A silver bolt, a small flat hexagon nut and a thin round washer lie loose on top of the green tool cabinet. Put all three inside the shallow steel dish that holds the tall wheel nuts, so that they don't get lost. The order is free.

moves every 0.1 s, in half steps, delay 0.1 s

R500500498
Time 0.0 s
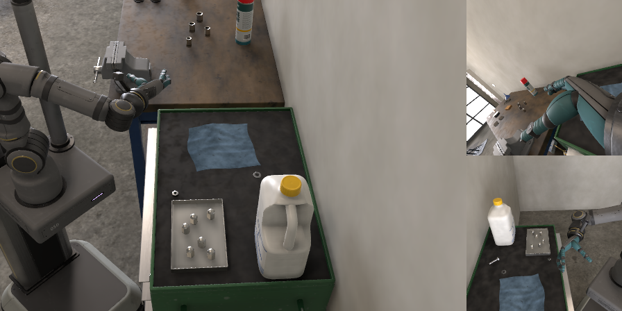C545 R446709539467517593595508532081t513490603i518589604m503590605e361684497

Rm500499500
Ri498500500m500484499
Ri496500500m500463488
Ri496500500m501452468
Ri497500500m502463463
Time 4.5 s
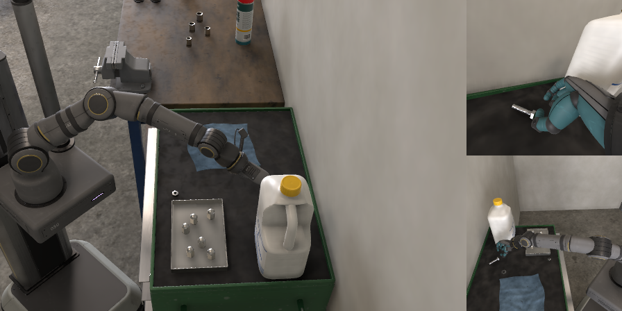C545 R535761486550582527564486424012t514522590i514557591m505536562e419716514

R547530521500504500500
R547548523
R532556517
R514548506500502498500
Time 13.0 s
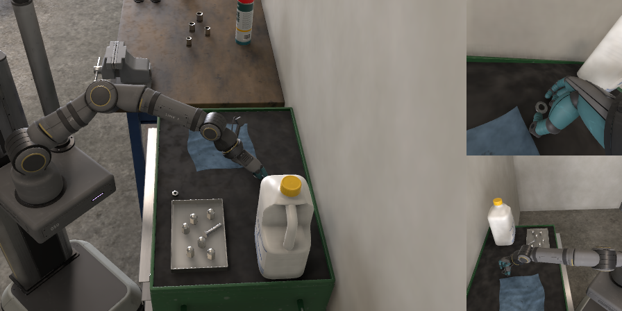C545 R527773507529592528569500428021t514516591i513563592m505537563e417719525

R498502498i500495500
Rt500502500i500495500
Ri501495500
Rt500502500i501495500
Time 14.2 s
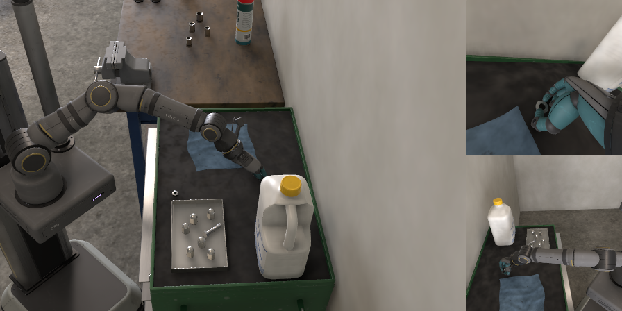C545 R527772507529592528569500428010t515522591i515553592m505537560e417719525

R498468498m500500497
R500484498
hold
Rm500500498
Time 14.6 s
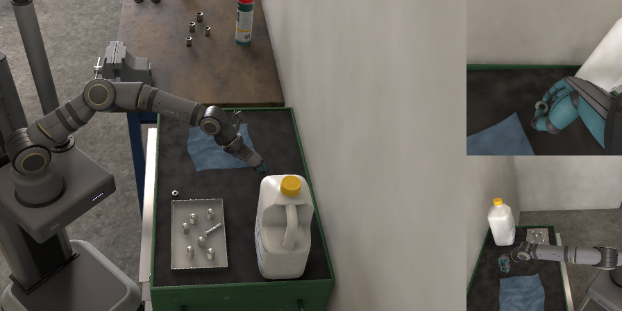C545 R527766507529592527569500428010t515523591i515554592m505537557e416717524

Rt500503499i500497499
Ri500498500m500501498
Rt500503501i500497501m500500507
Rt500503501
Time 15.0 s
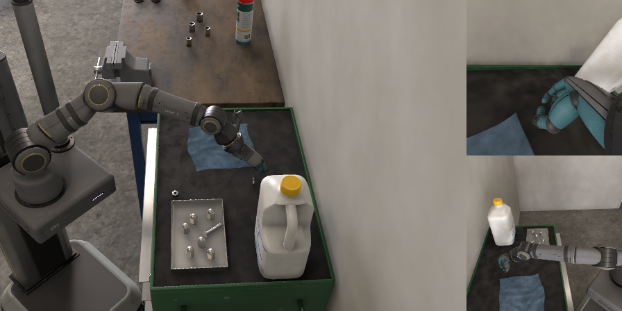C545 R527766507529592527569500428003t515527589i516548590m505537555e416717524

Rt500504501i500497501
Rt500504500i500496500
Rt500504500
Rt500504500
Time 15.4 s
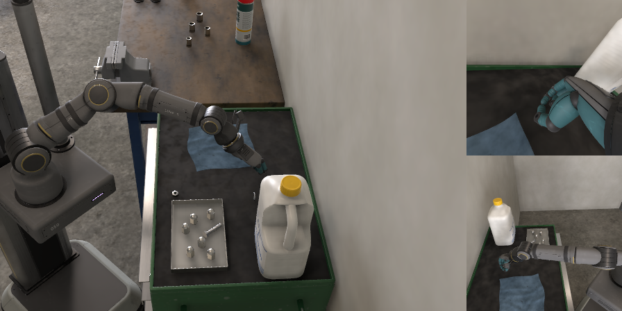C545 R527766507529592527569500428000t515530590i516545592m505537562e416717524

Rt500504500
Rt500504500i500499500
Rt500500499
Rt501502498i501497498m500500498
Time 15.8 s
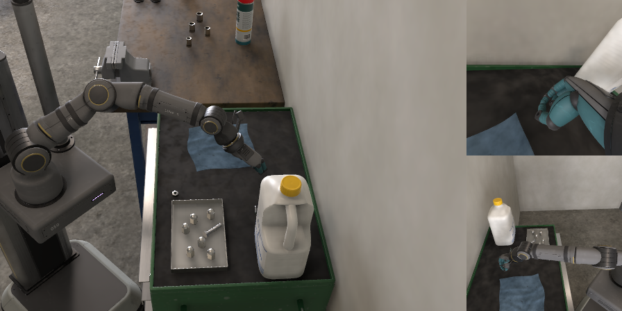C545 R527766507529592528569500428000t515534591i516544592m505537562e416717524

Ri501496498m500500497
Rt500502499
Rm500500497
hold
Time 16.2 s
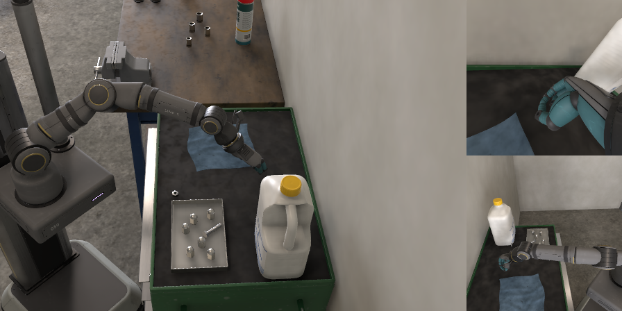C545 R527766507529592528569500428000t515534590i516542591m505537560e416717524

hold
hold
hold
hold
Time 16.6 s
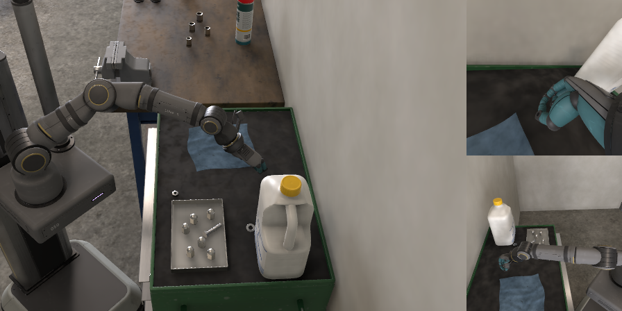C545 R527766507529592528569500428000t514533590i516542592m505537558e416717524

Ri500498499
hold
R492488490500506500500t500500499i500501499
R479470477500518500500t500492501i499509501m500500502
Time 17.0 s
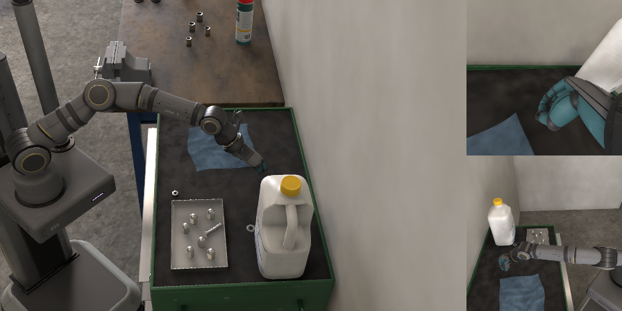C545 R527766507529592527569500428000t514533590i516542592m505537558e416717524

R465460459500530502500t499485501i498518501
R457464441498538502500t499483500i497519500
R456474427498542502500t499488500i498514499m500500504
R458482419498542500500t500493500m500500503
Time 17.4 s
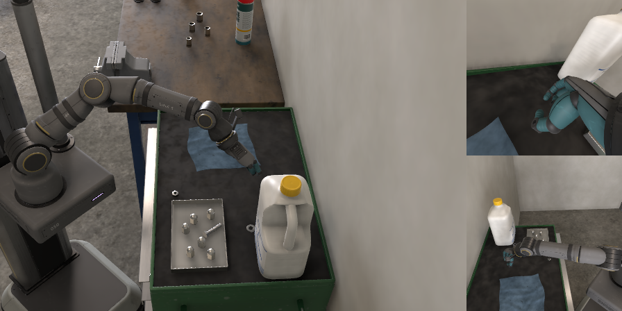C545 R521761499533592521555500416017t514519591i514560592m505537559e413715526

R464488417500542500500t500498500i500502500
R470492413500542500500t500499500
R476496411500542500500
R482500410500542500500
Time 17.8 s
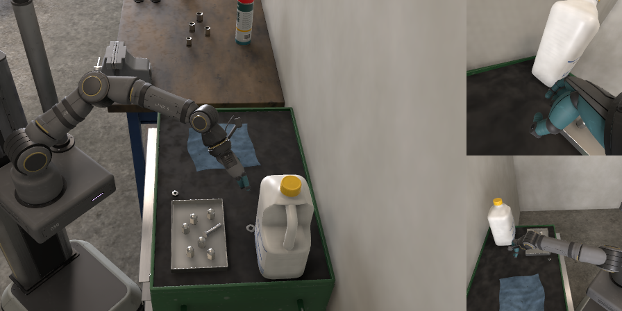C545 R516759484537592512531500405022t513515591i514564592m505537562e413715527

R490502408500542500500e535538475
R496506408500542500500
R504514412500542498500
R510522420500540496500
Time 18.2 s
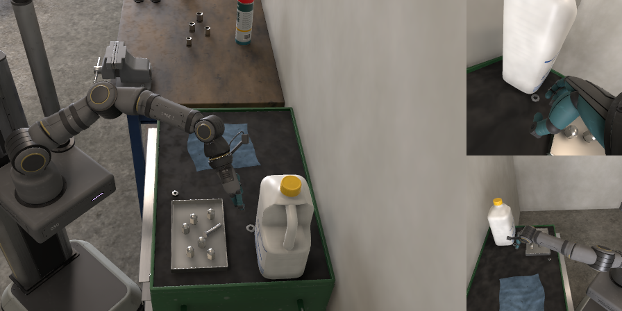C545 R515759467539592502506500400022t513515591i514564592m505537562e418720523

R509522440498530498500
R505514466
R500504486500506500500
hold
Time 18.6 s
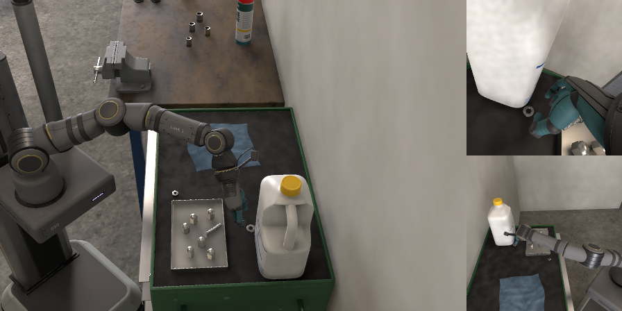C545 R516763458540592495489500401022t513515591i514564592m505537562e425728514

hold
hold
R516518496500502498500
R532538495
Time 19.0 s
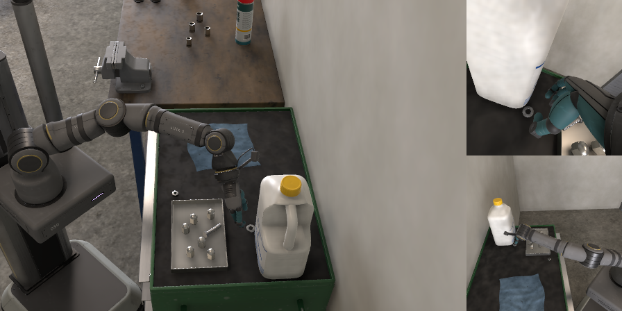C545 R516763458540592495488500401022t513515591i514564592m505537562e425728514

R530552495500502500500
R518550496
R506540498
R502528498
